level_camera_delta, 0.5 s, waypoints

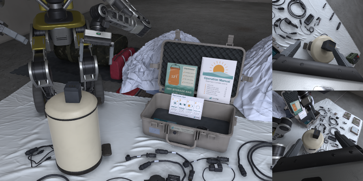R -424 286 939, 82 56 8, 32 -34 -88, 110. L -170 396 1003, -6 83 -56, -95 -21 -22, 110. Camera 902, -1 47 88, 100 1 0

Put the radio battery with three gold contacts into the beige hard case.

R500500500500500500500 L406533472502526482500
